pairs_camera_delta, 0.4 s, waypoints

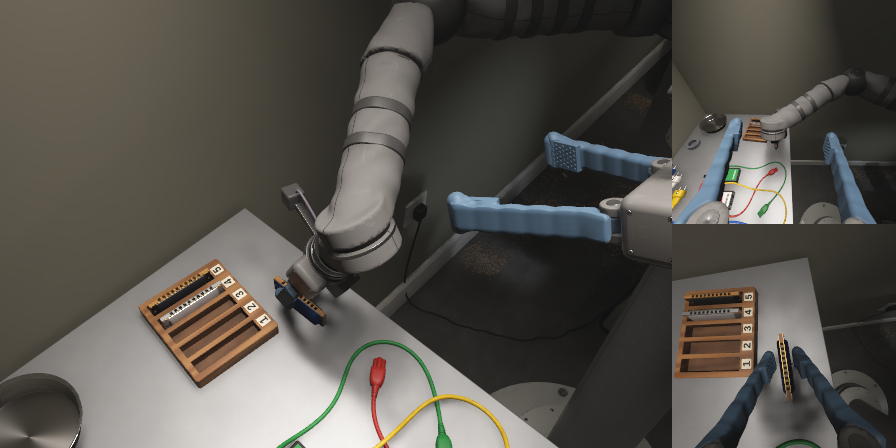R -58 94 934, -33 34 88, 68 -56 48, 26. L 152 -37 548, -64 -18 75, 73 -42 53, 124. Camera 805, -1 -66 -75

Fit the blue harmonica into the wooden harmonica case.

R: position x=+0 y=+8 z=+9 rotation rx=-0.1 ry=+0.1 rz=+0.0
